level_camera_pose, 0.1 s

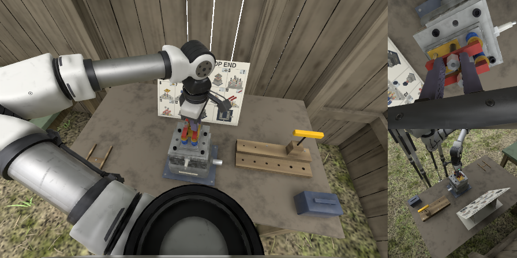R 7 432 334, 1 100 0, -37 0 -93, 22. Base. Head 0 54. Camera 695, 0 81 59, 100 0 0
R502608334501600500463500407022 B500500500 E500500

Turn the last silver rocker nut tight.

R502608333500600500466500406000
